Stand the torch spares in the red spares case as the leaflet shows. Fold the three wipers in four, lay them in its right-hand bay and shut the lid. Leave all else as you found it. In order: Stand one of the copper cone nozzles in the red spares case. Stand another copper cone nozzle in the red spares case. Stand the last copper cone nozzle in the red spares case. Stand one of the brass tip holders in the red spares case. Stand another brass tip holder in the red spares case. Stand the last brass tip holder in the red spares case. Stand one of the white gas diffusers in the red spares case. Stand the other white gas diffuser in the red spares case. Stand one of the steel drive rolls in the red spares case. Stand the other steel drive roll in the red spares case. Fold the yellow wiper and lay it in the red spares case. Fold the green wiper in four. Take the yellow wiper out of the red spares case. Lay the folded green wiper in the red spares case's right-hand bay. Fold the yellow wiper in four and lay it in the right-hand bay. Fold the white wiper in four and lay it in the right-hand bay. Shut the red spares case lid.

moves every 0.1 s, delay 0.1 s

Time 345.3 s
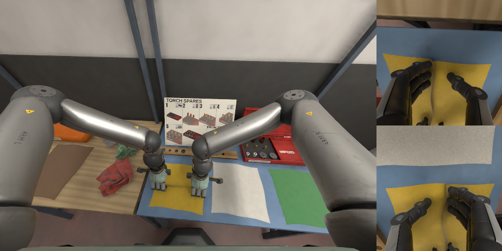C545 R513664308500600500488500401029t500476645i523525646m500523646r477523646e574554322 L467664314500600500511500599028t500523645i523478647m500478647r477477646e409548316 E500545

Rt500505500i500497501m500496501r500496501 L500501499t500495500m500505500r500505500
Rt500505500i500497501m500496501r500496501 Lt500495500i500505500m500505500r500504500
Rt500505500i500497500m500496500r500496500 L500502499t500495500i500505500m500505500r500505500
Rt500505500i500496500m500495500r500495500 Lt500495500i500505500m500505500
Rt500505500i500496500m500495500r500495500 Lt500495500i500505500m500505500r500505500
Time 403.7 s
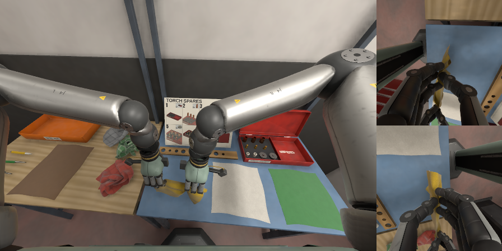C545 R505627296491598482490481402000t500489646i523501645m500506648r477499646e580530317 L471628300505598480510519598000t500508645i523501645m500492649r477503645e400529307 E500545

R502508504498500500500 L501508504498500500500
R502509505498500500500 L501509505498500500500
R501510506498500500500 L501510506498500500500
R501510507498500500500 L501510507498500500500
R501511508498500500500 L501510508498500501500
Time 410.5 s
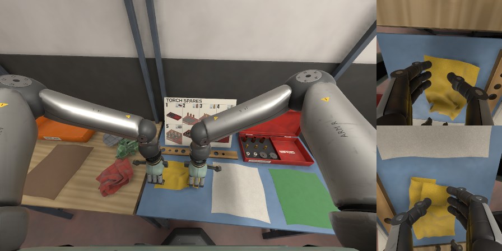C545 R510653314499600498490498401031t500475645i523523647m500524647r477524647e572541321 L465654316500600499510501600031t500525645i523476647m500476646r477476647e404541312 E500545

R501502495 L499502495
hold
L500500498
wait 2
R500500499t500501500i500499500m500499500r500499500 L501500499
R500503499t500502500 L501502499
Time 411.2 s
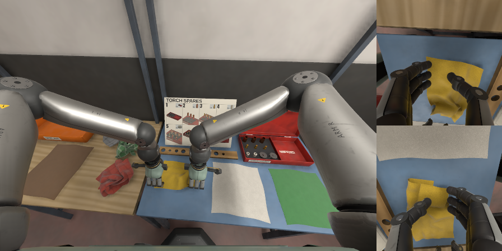C545 R510653313500600500490499400031t500475645i523523647m500524647r477524647e572542321 L465655315500600500510500599031t500525645i523476647m500476646r477476647e404542312 E500545

R501506499t500506498i500497499m500497499r500497499 L500505499
R501508500t500502500i500499500m500499500r500499500 L500508499
R500510501501500500500m500498500r500499500 L501511499501500501500
R500512501m500499500 L501512499
R501512500 L501511499
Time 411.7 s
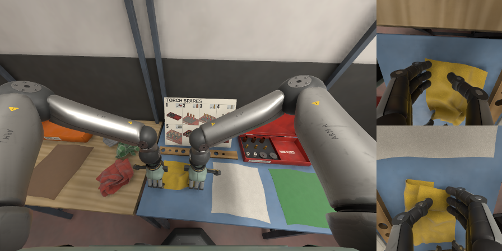C545 R510659314500600500490500400026t500477645i523522647m500522647r477522647e571546322 L465660315500600500510500600031t500525645i523476647m500476646r477476647e406546313 E500545

R501510500 L501509499
R500507500 L501506499
R500503499 L500503499
hold
hold
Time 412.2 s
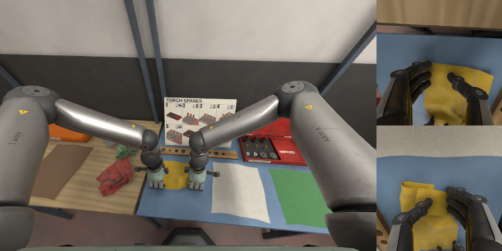C545 R510662314500600500490500400026t500477645i523522647m500521646r477522647e570548322 L465663315500600501510499599031t500525645i523476647m500476646r477476647e406548314 E500545

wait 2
R500501499 L501500499
R500502499 L501502499
R501502499
R501502499 L500502499
R501502499
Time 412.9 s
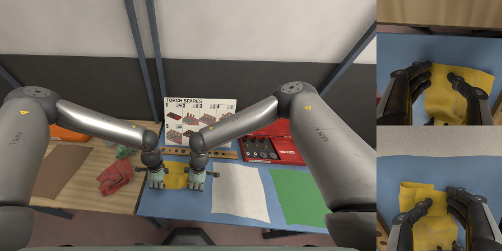C545 R510663314500600500490500400026t500477645i523522647m500521646r477522647e570549322 L465664315500600500510500599031t500525645i523476647m500476646r477477646e406549314 E500545

R500502499
hold
R501502499t500499500
hold
Lm500500501r500499501
Rm500501501
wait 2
Rt500502500i500496500m500498500r500496500 Lt500497500i500503500m500503500r500503500
Rt500504500i500495500m500496500r500495500 Lt500496500i500505500m500505500r500505500
Ri500495500r500495500 Lt500496500
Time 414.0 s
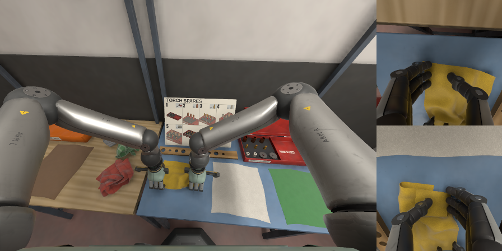C545 R510663314499600500490500400025t500478645i523521647m500520646r477521647e570549322 L465664315500600500510500600029t500524645i523477647m500478647r477478646e406549314 E500545

Rt500504501i500495500m500496501r500494500 Lt500496500i500505500m500505500r500504500
Rt500504501i500495500m500496501r500495500 Lt500496500i500505500m500504500r500504500
Ri500495500m500496501r500494500 Lt500496500i500505500m500504500
Rt500505500i500495500m500495500r500494500 Lt500496500i500505500m500504500r500503500
Rt500505500i500495500m500494500r500494500 Lt500496500i500504500m500504500r500503500
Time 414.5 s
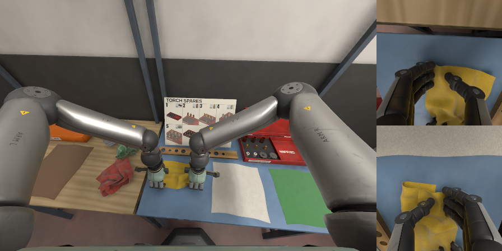C545 R510663314499600501490501400014t500483645i523513647m500514647r477513647e570549322 L465664315500600500510500600016t500519645i523485646m500485646r477484646e406549314 E500545

Rt500505500i500495500m500495500r500494500 Lt500496501i500504501m500504501r500503501
Rt500505500i500495500m500495500r500494500 Lt500496500i500504500m500503501r500503501
Rt500505500i500495500m500495500r500494500 L500502499t500495500i500504500m500504501r500503501
Rt500505500i500495500m500495500r500494499 Lt500495500i500505500m500505500r500504500
R501502499t500499500i500494500m500494500r500494499 Lt500495500i500505500m500504500r500504500
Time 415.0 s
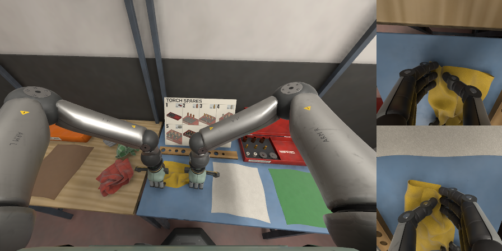C545 R510663314499600501490501400003t500488645i523507647m500508647r477505647e570549322 L465664315500600500510500599005t500514645i523491646m500491646r477489646e406549314 E500545

Rt500499500i500494500m500497500 L500501499t500495500i500505500m500504500r500504500
Rt500506498i500497499m500497499r500497499 Lt500495500i500505500m500504500r500504501
Rt500513495i500496497m500495497r500495497 L500502499t500494500i500505500m500505500r500504501
Rt500518492i500495496m500492496r500493496 Lt500494499i500505500r500504500
Lt500498499i500503500m500501500r500505500
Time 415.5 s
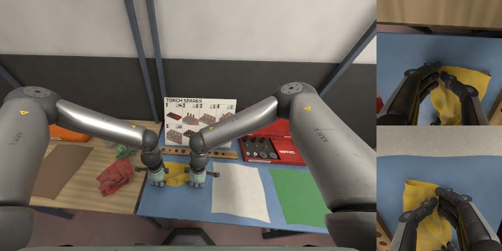C545 R510663314499600500490500400000t500489645i523500645m500507647r477500646e570549322 L465664315500600501510499600000t500511646i523498647m500493647r477495647e406548314 E500545

L500502498t500494497i500502499m500504498r500502499
Lt500488495i500504498m500507497r500504498
Lt500483492i500506497m500510496r500506497
Lt500482491i500506497m500511496r500506497
hold
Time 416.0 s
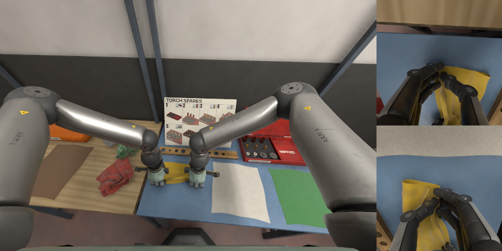C545 R510663314499600500490500400000t500490645i523498644m500508647r477497644e570549322 L465664315500600501510499600000t500510646i523503645m500493647r477500645e406548314 E500545

hold
hold
R501502498
L500502498
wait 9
R501500498500500499500t500513494i500499500m500491497r500499500 L499500498t500484493i500499501m500510497r500501500
R501498498t500511495i500501500m500492497 L499498498t500486494m500509497r500499500
R500494499t500510495r500500501 L500494499t500487494i500498501
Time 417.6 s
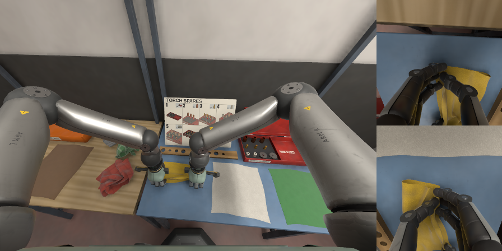C545 R510663314500600500490500400000t500490645i523498644m500508647r477497644e570549322 L465663315500600501510499600000t500509646i523506644m500493647r477502644e406548314 E500545

R500491499t500509496i500501501m500493498 L500490500499499500500t500488494m500509497r500499500
R501488499i500501501 L500488500t500489495m500509497
R502487499t500508497r500501500 L500486501i500499500m500508497
R502486500 L500486502
R502486501499500499500 L500486502i500499500
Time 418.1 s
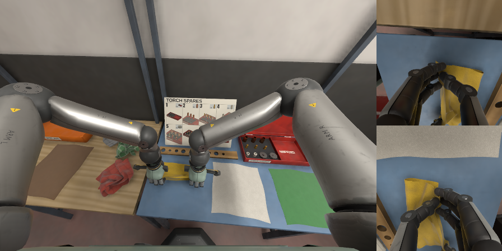C545 R511658314500600500490501400000t500492645i523500645m500509648r477498645e571545322 L465658315500600500509500600000t500509646i523504644m500492648r477501644e404544313 E500545

R502486500 L500486503t500490495
R502486500500500500500r500499500 L499486503r500499501
R503487501 L499487503
R503487501t500507497 L500487503t500490496
R502486500 L500487503
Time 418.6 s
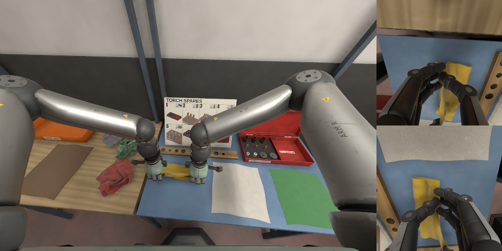C545 R512650315501600500490500400000t500492645i523500645m500509648r477498645e574540321 L464651317500600500509500600000t500509646i523503644m500492648r477500645e403540311 E500545

R502486501 L500486504
R503488500 L500488503e499489498
R503490500 L499490502
R502492500 L499492501500500500500
R502495500 L500495501
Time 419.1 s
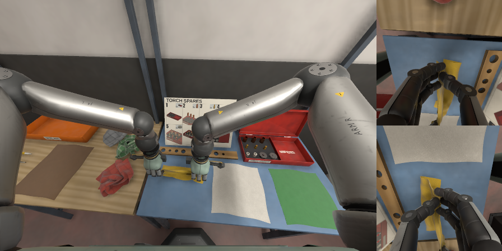C545 R512644316501600500490500400000t500492645i523500645m500509648r477499646e576536319 L464645320500600500509500600000t500509646i523503644m500491648r477499646e402535310 E500545

L500497500
R501499499
L500499499
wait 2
R500497498 L500497498
R500495497499500500500 L500495497499500500500
